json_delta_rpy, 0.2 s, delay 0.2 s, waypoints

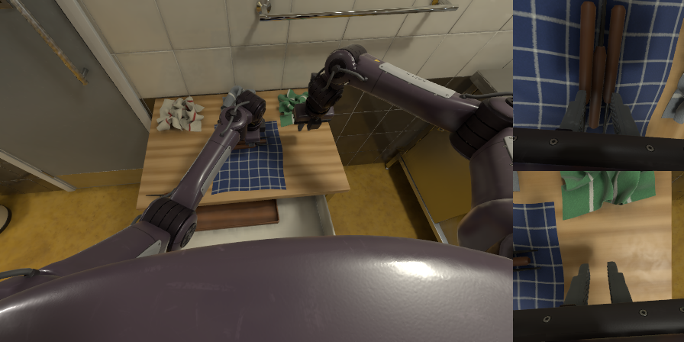R 579 -225 216, 26 0 -97, 0 -100 0, 22. L 591 -40 158, 21 0 -98, 98 0 21, 30. Base. Camera 121 -9 787, 47 -5 -88, -11 -99 0

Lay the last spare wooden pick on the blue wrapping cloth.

{"right": {"position": {"x": 0.0, "y": 0.3, "z": 0.1}, "rotation": {"roll": 0.0, "pitch": -0.2, "yaw": 0.9}}, "left": {"position": {"x": -17.6, "y": 17.4, "z": 27.7}}}
